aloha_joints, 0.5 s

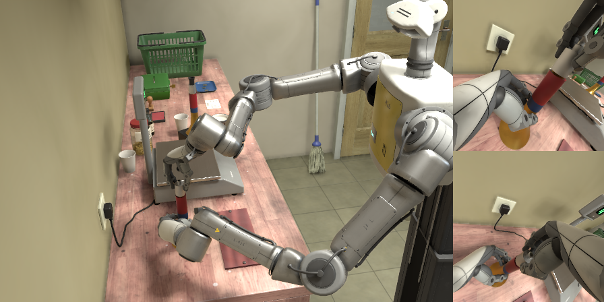R joints 81 19 -74 85 47 -102 108, 718 28 222, -1 -3 -100, 85 -53 1, 24, tips 15 30 134, 26 70 136, 7 70 136, -11 47 60. L joints 37 25 -29 78 84 -43 24, 725 28 88, -20 -87 -46, -97 23 0, 24, tips 14 -25 134, 25 -63 136, 7 -66 135, -11 -64 131. Torso joints 872. Base. Camera 526 1115 941, 4 -87 -49, -100 -2 -4
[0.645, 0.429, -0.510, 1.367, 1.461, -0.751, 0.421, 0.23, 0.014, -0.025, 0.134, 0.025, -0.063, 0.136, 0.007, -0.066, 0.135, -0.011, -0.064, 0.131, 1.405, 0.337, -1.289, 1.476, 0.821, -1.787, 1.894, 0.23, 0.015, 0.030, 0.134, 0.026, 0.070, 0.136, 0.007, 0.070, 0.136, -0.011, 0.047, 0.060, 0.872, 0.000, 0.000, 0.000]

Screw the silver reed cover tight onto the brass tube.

[0.646, 0.426, -0.508, 1.357, 1.469, -0.753, 0.414, 0.08, 0.008, -0.056, 0.123, 0.023, -0.049, 0.130, 0.006, -0.058, 0.132, -0.011, -0.060, 0.130, 1.403, 0.402, -1.316, 1.552, 0.810, -1.663, 1.754, 0.37, 0.014, 0.023, 0.134, 0.026, 0.079, 0.135, 0.007, 0.078, 0.135, -0.011, 0.045, 0.065, 0.873, 0.000, 0.000, 0.000]
